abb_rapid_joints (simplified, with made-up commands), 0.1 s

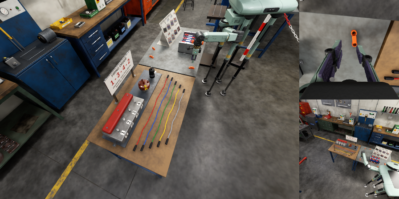R joints -92 108 85 84 72 96 22, 600 412 95, 0 -1 -100, 27 96 -1, 36. Torso joints 607. Base. Camera 938 1493 947, 8 -57 -82, -100 -5 -7
MoveAbsJ [-92.1,108.3,85.3,84.3,71.7,96.4,21.5], v10, fine, tool0;
g_MoveTo 35.8;
Set_torso [606.7];
Set_base [0.0,0.0,0.0];

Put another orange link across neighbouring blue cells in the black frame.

MoveAbsJ [-91.7,106.7,87.7,83.4,73.8,93.9,17.8], v200, fine, tool0;
Set_base [0.1,0.0,0.0];
